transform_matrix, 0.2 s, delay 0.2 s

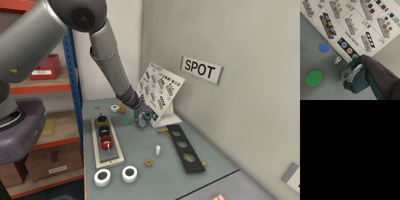R 567 104 40, 3 1 -100, 97 25 3, 37, tips 15 20 124, 23 72 125, 6 72 125, -10 40 63, -21 39 56. Base. Camera 320 -479 472, 40 81 -43, 91 -40 7
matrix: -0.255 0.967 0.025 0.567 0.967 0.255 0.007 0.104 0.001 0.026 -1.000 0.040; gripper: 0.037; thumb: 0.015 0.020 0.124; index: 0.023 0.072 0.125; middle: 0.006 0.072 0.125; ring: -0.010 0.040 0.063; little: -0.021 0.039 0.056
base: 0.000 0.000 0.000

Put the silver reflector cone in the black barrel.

matrix: -0.231 0.973 0.025 0.490 0.973 0.230 0.006 0.095 0.000 0.026 -1.000 0.085; gripper: 0.023; thumb: 0.016 0.033 0.121; index: 0.023 0.066 0.124; middle: 0.006 0.065 0.123; ring: -0.010 0.041 0.058; little: -0.021 0.040 0.053
